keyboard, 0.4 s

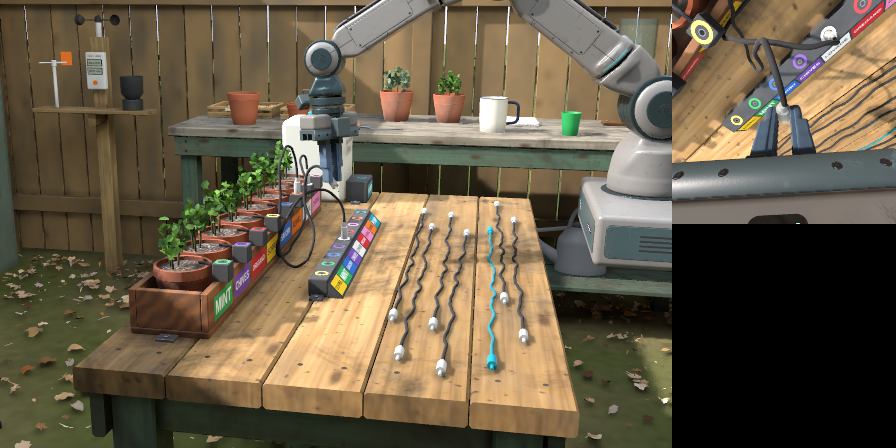R -6 301 1537, 7 100 -7, 76 0 65, 12. Base. Camera 487, 0 25 97, 100 -1 0

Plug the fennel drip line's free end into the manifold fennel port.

> d30 r4 w88 i10 q8 j10 x11
